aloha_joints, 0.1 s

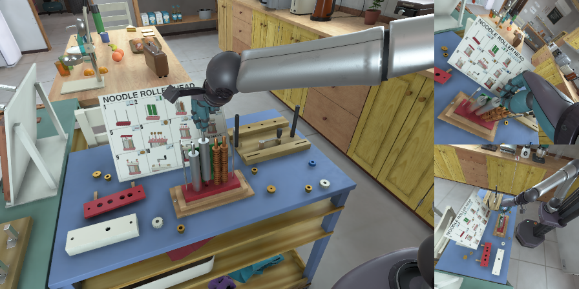R joints -19 18 24 88 -47 48 63, 546 290 270, 12 0 -99, 99 1 12, 0, tips 15 40 124, 24 55 125, 5 54 125, -10 43 55, -22 41 51. Torso joints 606. Base. Camera -2 435 645, 75 -25 -61, -34 -94 -3
[-0.335, 0.322, 0.418, 1.537, -0.829, 0.833, 1.107, 0.00, 0.015, 0.040, 0.124, 0.024, 0.055, 0.125, 0.005, 0.054, 0.125, -0.010, 0.043, 0.055, -0.022, 0.041, 0.051, 0.606, 0.000, 0.000, 0.000]

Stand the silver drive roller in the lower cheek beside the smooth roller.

[-0.339, 0.323, 0.417, 1.538, -0.832, 0.833, 1.113, 0.00, 0.016, 0.049, 0.121, 0.023, 0.050, 0.123, 0.005, 0.050, 0.123, -0.010, 0.043, 0.055, -0.021, 0.041, 0.051, 0.606, 0.000, 0.000, 0.000]
